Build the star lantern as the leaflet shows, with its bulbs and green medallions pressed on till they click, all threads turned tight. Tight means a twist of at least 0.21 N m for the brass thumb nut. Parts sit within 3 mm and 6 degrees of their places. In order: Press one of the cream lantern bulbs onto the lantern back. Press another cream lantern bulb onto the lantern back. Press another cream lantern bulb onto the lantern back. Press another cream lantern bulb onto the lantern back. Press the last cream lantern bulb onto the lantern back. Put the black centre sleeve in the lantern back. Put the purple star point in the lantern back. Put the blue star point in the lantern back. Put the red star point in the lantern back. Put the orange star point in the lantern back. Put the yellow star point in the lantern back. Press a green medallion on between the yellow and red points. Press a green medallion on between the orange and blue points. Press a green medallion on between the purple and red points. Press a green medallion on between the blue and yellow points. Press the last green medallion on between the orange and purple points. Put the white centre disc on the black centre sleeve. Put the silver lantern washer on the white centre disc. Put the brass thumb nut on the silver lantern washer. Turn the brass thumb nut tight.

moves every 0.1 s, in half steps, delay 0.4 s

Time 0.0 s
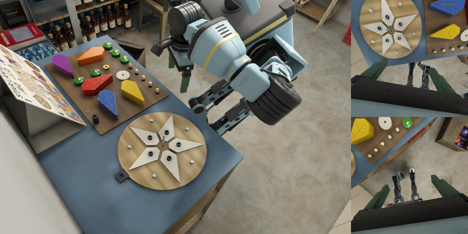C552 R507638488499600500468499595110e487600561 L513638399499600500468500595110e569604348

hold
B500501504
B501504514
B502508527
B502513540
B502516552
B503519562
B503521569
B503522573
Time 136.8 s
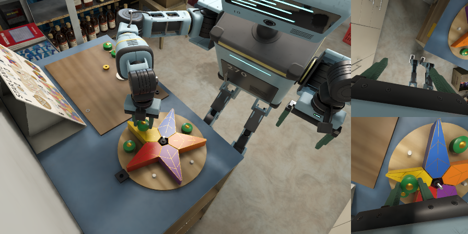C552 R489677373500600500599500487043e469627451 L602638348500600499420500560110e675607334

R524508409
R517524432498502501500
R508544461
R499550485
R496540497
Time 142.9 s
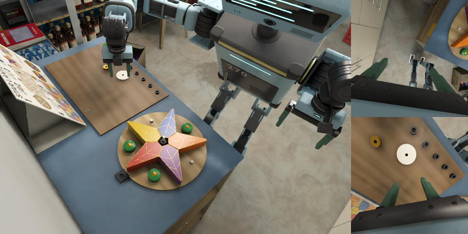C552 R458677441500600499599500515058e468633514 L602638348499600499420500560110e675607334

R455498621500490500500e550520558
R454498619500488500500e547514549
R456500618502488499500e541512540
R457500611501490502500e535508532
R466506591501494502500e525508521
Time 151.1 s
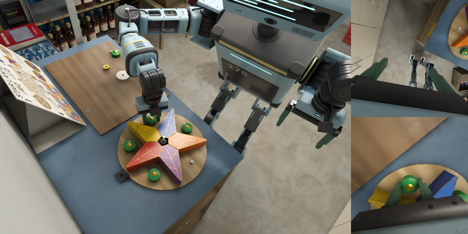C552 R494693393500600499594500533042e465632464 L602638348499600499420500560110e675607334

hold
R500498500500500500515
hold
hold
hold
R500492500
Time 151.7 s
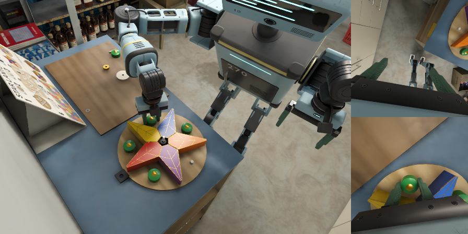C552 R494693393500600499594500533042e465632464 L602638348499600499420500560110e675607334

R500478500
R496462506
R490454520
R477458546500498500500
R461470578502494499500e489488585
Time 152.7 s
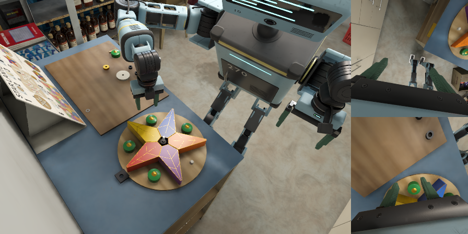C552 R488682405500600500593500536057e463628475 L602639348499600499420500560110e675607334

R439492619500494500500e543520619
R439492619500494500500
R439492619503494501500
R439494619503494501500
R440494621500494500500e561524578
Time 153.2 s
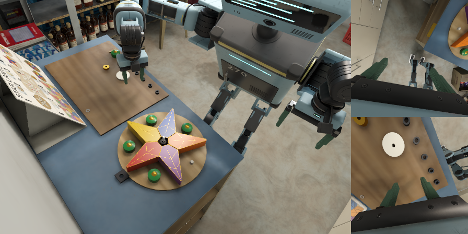C552 R472679437500600499591500541057e467632511 L602638348499600499420500560110e675607334

R442492620500494500500e559524565
R443492618500494500500e554522554
R448498602501494502500e543518539
R459508581503496501500
R473516550
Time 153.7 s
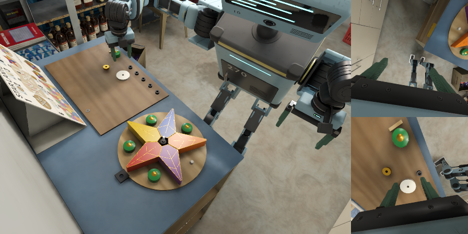C552 R455677469500600499589500546057e483637537 L602639348499600499420500560110e675607334

R488520521
R497520504
R499512498
R499506498
hold
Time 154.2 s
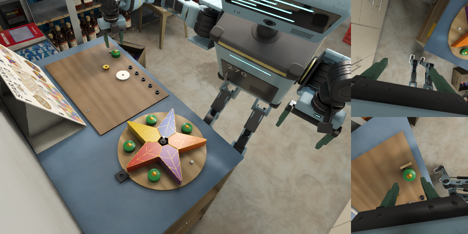C552 R444679490500600500587500549057e493641547 L602638348499600499420500560110e675607334

hold
hold
R500512500
R501526502
R501536502
R501540502
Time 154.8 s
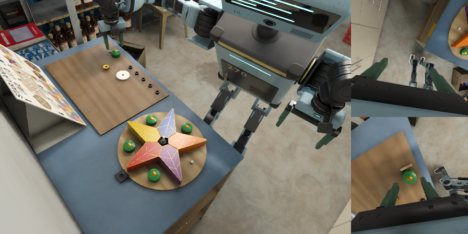C552 R444681490500600500587500549057e493641547 L602638348499600499420500560110e675607334

R500538500e506508504
R500532500
R500518500
R501508502
hold
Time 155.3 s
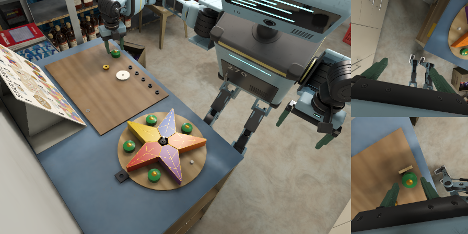C552 R444688490500600500587500549057e494641548 L602638348499600499420500560110e675607334

hold
hold
R500500500500500500460
R500500500500500500460
R500500500500500500460
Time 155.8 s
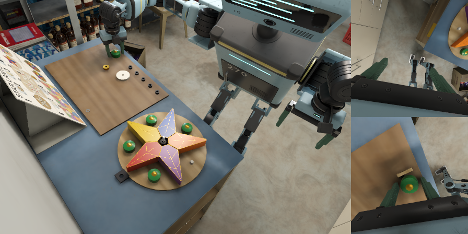C552 R444693490500600500587500549057e495642549 L602638348499600499420500560110e675607334

R500500500500500500490
R500490500500500500490
R500476500500500500490
R507468488500498500500
R519470469
R533478443500496500500
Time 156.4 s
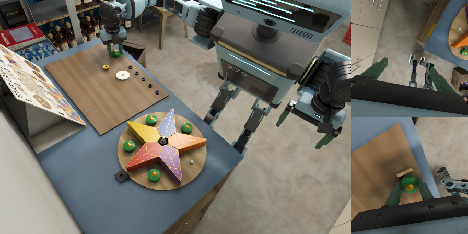C552 R444693490500600500587500549042e495642549 L602638348499600499420500560110e675607334

R548484418500492500500e467494471
R560488401500488500500e457494461
R566490392500488500500e448488450
R567490389499488498500
R568490391499488498500
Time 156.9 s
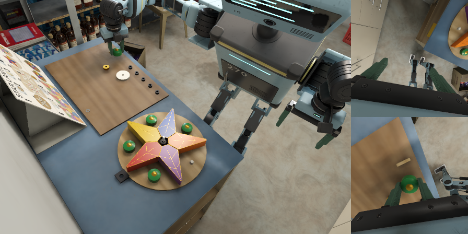C552 R448686484499600500586501550042e492641547 L602638348499600499420500560110e675607334

R568490391499488498500
R567492389500488500500
R567490389498490501500e447472392
R570490390497488499500e454468384 Le503496501
R568492391499488498500e464466377
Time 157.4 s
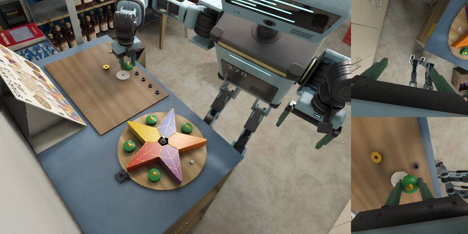C552 R466683456499600500580500559042e478637532 L602638348499600499420500560110e675607334

R568492391500488500500
R567490389498488501500
R568490391497488499500
R568490391499488498500e508482370
R568490391500488500500e522476368
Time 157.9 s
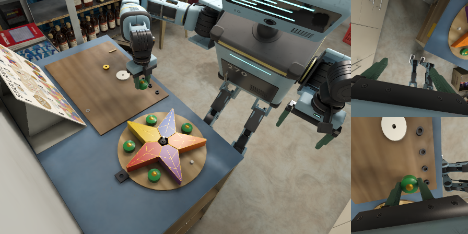C552 R484681427500600500573500568042e465629501 L602639348500600499420500560110e675607335

R568490391498488501500
R569492392498490501500
R568490391497490499500
R568490391499488498500
R566490392498488501500e568490395
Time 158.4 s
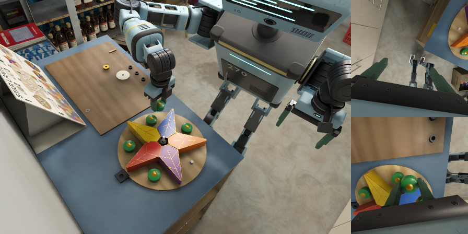C552 R502678398500600500566500576042e465623465 L602638348499600499420500560110e675607335

R567492393498488501500
R562498402498488501500
R550512419498490501500
R533528443
R514546469498496501500
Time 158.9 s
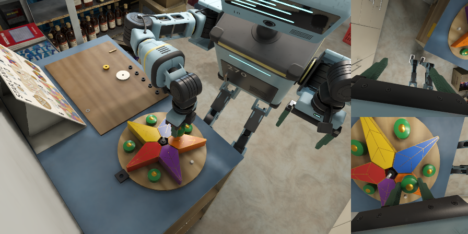C552 R521676369500600500557500582042e480621434 L602638348500600499420500560110e675607335

R501550488
R498538496
R497522499
R498512501
R498506501
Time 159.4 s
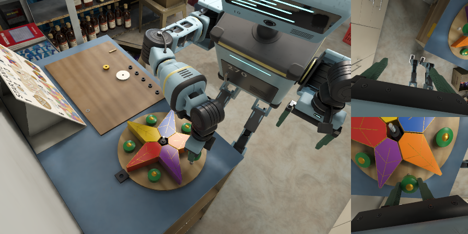C552 R533681350499600500551500586042e495625417 L602638348499600499420500560110e675607335

hold
hold
hold
R501508502501500497500
R499516503
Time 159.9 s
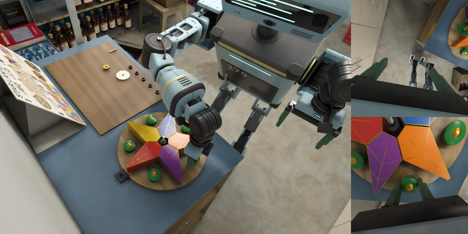C552 R533687350500600499551501586042e495628417 L602638348499600499420500560110e675607335

R498518501
R500516500
R502514499
R500514500
R500514500
R500516500
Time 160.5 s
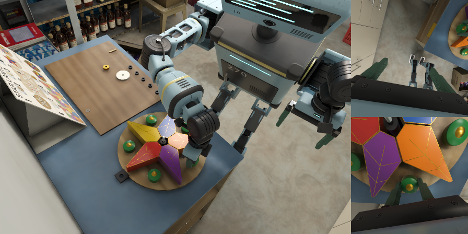C552 R533690350501600500551500586042e495630417 L602638348499600499420500560110e675607335

R500518500
R500526500
hold
hold
R500516500
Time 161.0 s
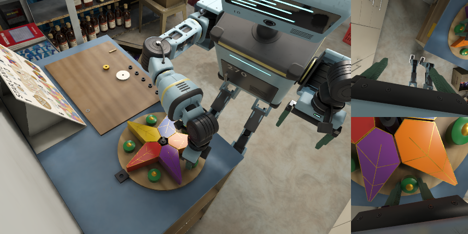C552 R533693350501600500551500586042e495631417 L602638348499600499420500560110e675607335

R500508500
R500504500
R500502500
R500500500
hold
hold
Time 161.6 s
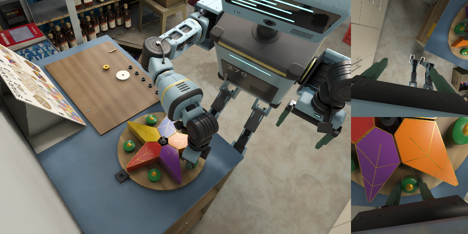C552 R533693350501600499551500586042e495632417 L602638348499600499420500560110e675607335

R500500500502500499532
hold
hold
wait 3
R500492500
R500478500
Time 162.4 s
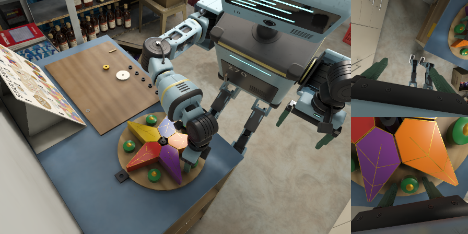C552 R533693350501600500551500586073e495632417 L602638348499600499420500560110e675607335

R500454500
R500432500
R498424505500498500500e499454507
R493432512500496500500
R477450531500494500500
R458470557500490500500
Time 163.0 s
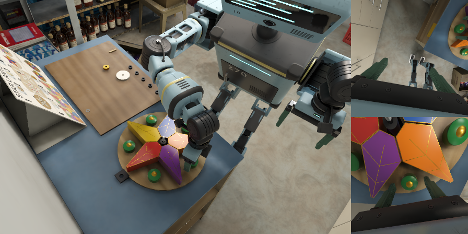C552 R533688350501600500551500586074e495629417 L602638348499600499420500560110e675607335

R443484580500488500500
R432496594500486500500
R426504601502486499500
R425506604502486499500e433504607
R425506604503486501500
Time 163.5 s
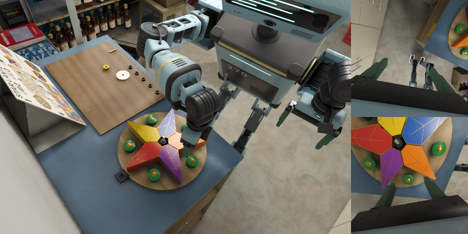C552 R528673357501600500546500589074e489620424 L602638348499600499420500560110e675607335

R426504606501484502500
R426506606502484499500
R424506606502486499500
R425506604502486499500e480512627
R425504604501484502500
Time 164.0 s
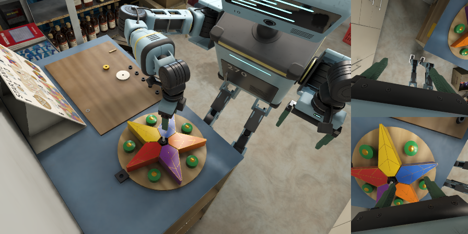C552 R509673383500600499535501594074e470621450 L602638348499600499420500560110e675607335

R425504604501484502500
R425506604503486501500
R425506604502486499500
R428504605500486500500
R428504605500486500500
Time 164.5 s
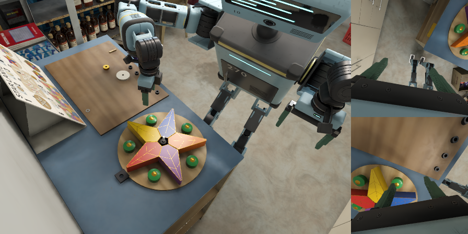C552 R489674411500600499521501598074e463626484 L602638348499600499420500560110e675607335

R429506602501486502500
R437508587501488502500
R454514566503492501500
R472520540
R488524517500498500500
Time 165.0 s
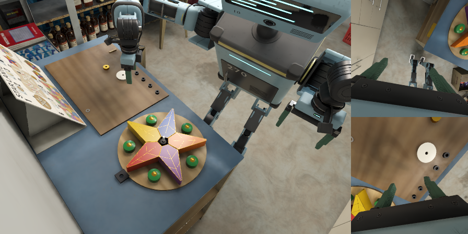C552 R469675439500600499507501600074e469632515 L602638348499600499420500560110e675607335

R496520502
R499512498
R500506500
R500502500
hold
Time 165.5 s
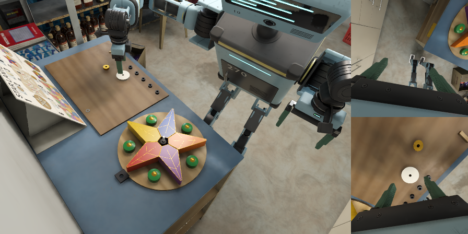C552 R458679454500600500501500600074e476635528 L602638348499600499420500560110e675607335

hold
R502514499
R501528502
R502538504
R502542504
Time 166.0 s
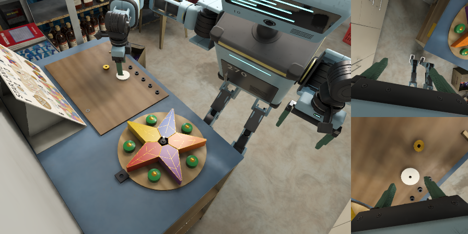C552 R458681453500600499501501600074e476635528 L602638348499600499420500560110e675607335

R501542502
R498534501
R498520501
R500508500
hold
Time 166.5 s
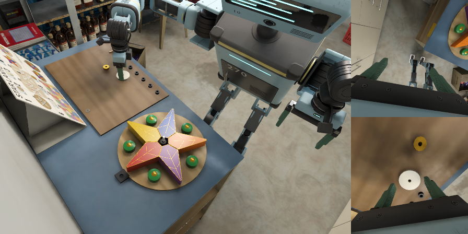C552 R458689454500600499501501600074e476636529 L602638348499600499420500560110e675607335

hold
R500500500500500500460
R500500500500500500460
R500500500500500500460
R500500500500500500460
R500500500500500500490
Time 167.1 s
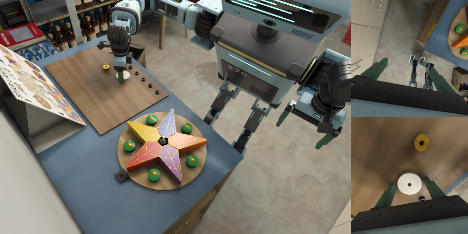C552 R458693454500600499501501600074e476636529 L602638348499600499420500560110e675607335

R500500500500500500490
R500492500500500500490
R500476500
R506466489
R515466471
R529470444
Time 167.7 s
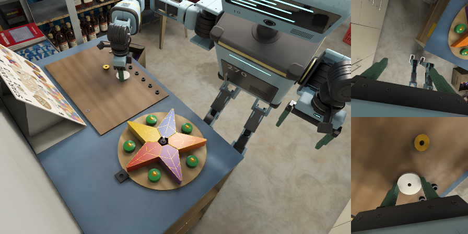C552 R458693454500600499501501600056e476636529 L602638348499600499420500560110e675607335

R543474418e462484429 Le500500500
R553476402
R556476394
R558480393
R555478392e475478386
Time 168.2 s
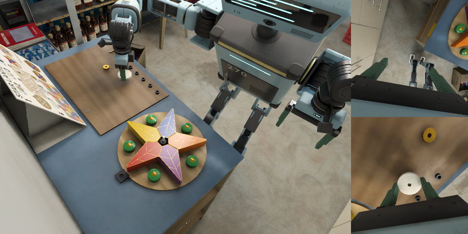C552 R463685446500600499501501600056e473636524 L602638348499600499420500560110e675607335

R558478393e485474383
R558478393e494474384
R558478393499500498500e503478379
R558478393e512482380
R556478394e521482384
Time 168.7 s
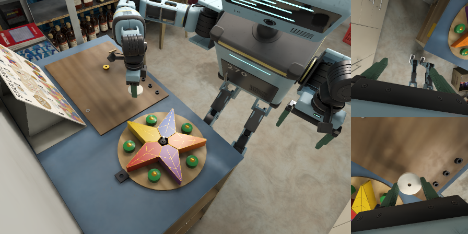C552 R478679418500600500501500600056e464630496 L602638348499600499420500560110e675607335

R557480396e530482389
R557480396e537484392
R555480397e545486395
R548484409e546488410
R536496430e539492433
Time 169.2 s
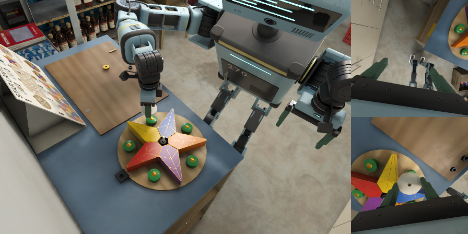C552 R493673389501600500501500600056e465624464 L602638348500600499420500560110e675606335

R522508457e525500459
R509518482
R501518497
R498512501
hold
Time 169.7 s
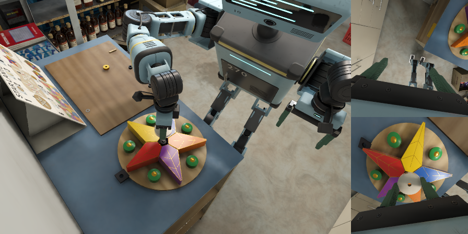C552 R506670366501600500501500600056e477620439 L602638348499600499420500560110e675607335

R500502500
hold
hold
R501508502
R499514503501500502500
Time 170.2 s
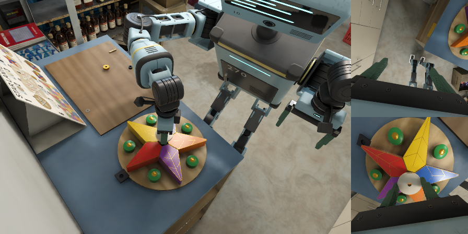C552 R506674365501600500501500600056e478622437 L602638348499600499420500560110e675607335

R498512501
hold
R500502500
hold
hold
hold
